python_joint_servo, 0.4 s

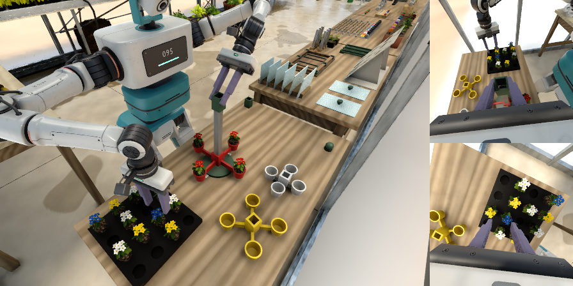R joints 108 65 -113 105 -85 82 113, 440 -350 169, 0 0 -100, -97 -26 0, 53. L joints 121 44 -107 115 -45 46 -33, 391 -6 348, 0 -71 -71, -100 0 0, 35. Torso joints 324. Base. Camera 787 -501 749, -46 56 -69, 77 64 0
right.servo_j([1.887, 1.139, -1.966, 1.830, -1.476, 1.435, 1.970])
right.gripper.move(0.053)
left.servo_j([2.115, 0.774, -1.869, 2.010, -0.788, 0.798, -0.581])
left.gripper.move(0.035)
torso.move(0.324)
base.move(0.000, 0.000, 0.000)

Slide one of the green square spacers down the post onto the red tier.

left.servo_j([2.096, 0.777, -1.887, 2.024, -0.810, 0.771, -0.586])
left.gripper.move(0.025)
